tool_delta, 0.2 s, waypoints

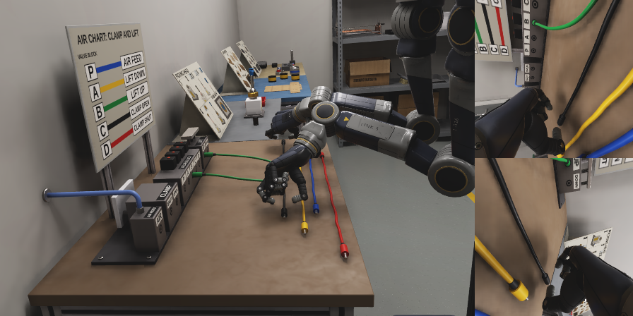R 125 409 1391, 3 72 70, -99 -5 10, 22, tips 17 21 107, 17 73 108, 6 43 74, -10 40 66, -22 39 60. L 70 409 856, -6 72 -69, 99 -1 -10, 23, tips 16 -21 107, 17 -73 108, 6 -44 74, -10 -40 66, -21 -39 60. Base. Camera 1282, -3 32 95, 100 9 0

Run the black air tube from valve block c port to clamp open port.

R505499513500500500496t500502500i500495500m500500499r500500499l500500500 L506500512496500504496t500498500i500505500m500500500r500499499l500500500
